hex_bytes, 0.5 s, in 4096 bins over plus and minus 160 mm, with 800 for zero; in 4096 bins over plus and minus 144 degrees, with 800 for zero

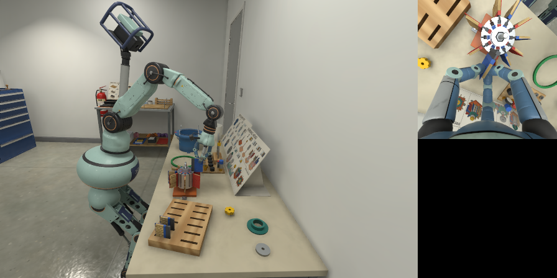R -24 432 927, -25 97 -5, -9 3 100, 2, tips 0 -13 145, 5 5 144, -7 5 143. Base. Camera 612, 2 33 95, 100 -5 0

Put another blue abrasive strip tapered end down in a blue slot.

7D980A8A88028007F9FF6800800800800800800800800800800800800
